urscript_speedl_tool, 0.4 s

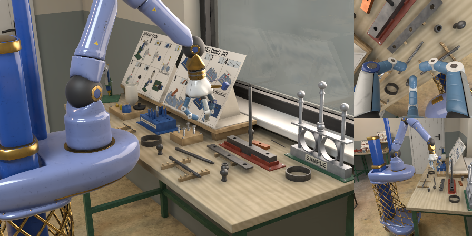R 62 559 1683, 9 100 3, -70 9 -71, 30, tips 0 -23 132, 19 11 132, -20 12 132. Base. Camera 710, -2 31 95, 100 5 0

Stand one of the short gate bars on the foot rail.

speedl(in_tool([-0.020, 0.027, 0.118, -0.17, -0.07, 0.16]), a=5)
rq_move(201)
set_thumb([0.000, 0.000, 0.000])
set_index([0.000, 0.000, 0.000])
set_middle([0.000, 0.000, 0.000])
set_base([0.000, 0.000, 0.000])
